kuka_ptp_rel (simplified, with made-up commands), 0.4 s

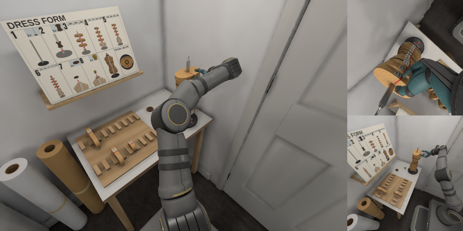R joints 26 51 -75 71 100 86 97, 421 -476 338, 98 -18 -1, -1 4 -100, 17, tips 13 19 104, 13 60 105, 6 37 62. Torso joints 438. Base. Camera -2 98 717, 52 -52 -67, -71 -71 0

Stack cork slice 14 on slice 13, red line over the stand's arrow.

PTP_REL {A1 -24.58, A2 -3.00, A3 -13.01, A4 18.17, A5 -4.93, A6 -5.76, A7 -10.82}
GRIP(15.5)
SET_thumb({thumb_x 0.3, thumb_y -3.0, thumb_z 1.4})
SET_index({index_x 0.3, index_y 2.7, index_z 1.4})
SET_middle({middle_x -0.9, middle_y 0.1, middle_z 1.0})
SET_torso({t1 -0.9})
